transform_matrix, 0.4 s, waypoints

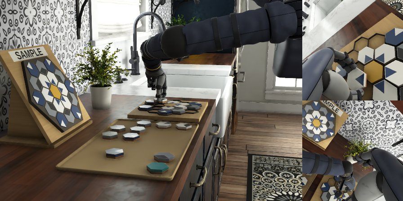R 440 34 1329, 0 0 -100, 100 0 0, 96, tips 15 -12 123, 21 106 124, 4 106 125, -13 107 122, -28 104 102. L 541 -107 970, 0 0 -100, -8 100 0, 41, tips 15 -18 124, 24 -74 125, 6 -75 125, -10 -43 56, -22 -42 51. Camera 148 1341 1283, 28 -94 -21, -96 -28 0
right matrix: 0.000 1.000 -0.001 0.440 1.000 0.000 0.001 0.034 0.001 -0.001 -1.000 1.329; gripper: 0.096; thumb: 0.015 -0.012 0.123; index: 0.021 0.106 0.124; middle: 0.004 0.106 0.125; ring: -0.013 0.107 0.122; little: -0.028 0.104 0.102
left matrix: -0.997 -0.083 -0.004 0.541 -0.083 0.997 0.000 -0.107 0.003 0.001 -1.000 0.970; gripper: 0.041; thumb: 0.015 -0.018 0.124; index: 0.024 -0.074 0.125; middle: 0.006 -0.075 0.125; ring: -0.010 -0.043 0.056; little: -0.022 -0.042 0.051

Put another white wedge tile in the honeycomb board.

right matrix: -0.001 1.000 -0.001 0.440 1.000 0.001 0.001 0.035 0.001 -0.001 -1.000 1.329
left matrix: -0.999 -0.044 0.005 0.546 -0.044 0.999 -0.005 -0.138 -0.004 -0.005 -1.000 0.967; gripper: 0.027; thumb: 0.016 -0.029 0.123; index: 0.023 -0.069 0.124; middle: 0.006 -0.069 0.124; ring: -0.010 -0.044 0.056; little: -0.021 -0.041 0.051
